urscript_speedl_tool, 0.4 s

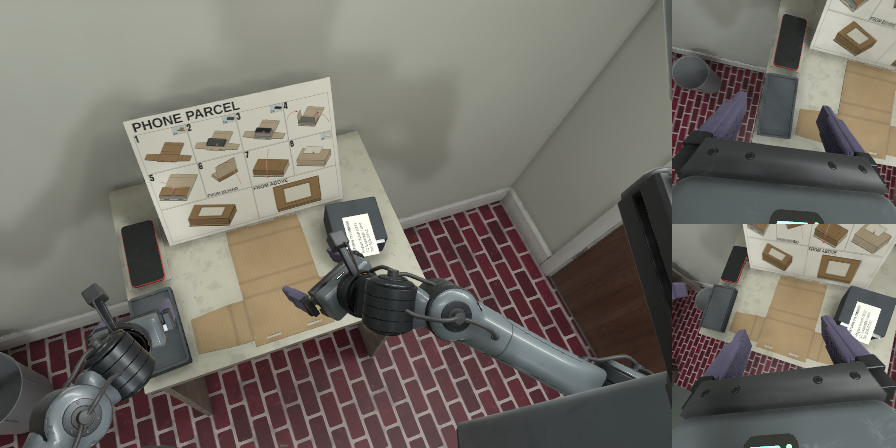R 23 774 291, -48 74 47, 71 0 71, 94. L -275 832 224, -22 82 53, 93 0 38, 94. Base. Camera 1826, 7 89 45, 100 -8 0

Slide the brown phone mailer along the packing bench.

speedl(in_tool([-0.060, 0.001, 0.066, 0.00, 0.00, 0.00]), a=5) # right
rq_move(0) # right
speedl(in_tool([-0.052, -0.001, 0.075, 0.00, 0.00, 0.00]), a=5) # left
rq_move(0) # left
set_base([0.000, 0.000, 0.000])
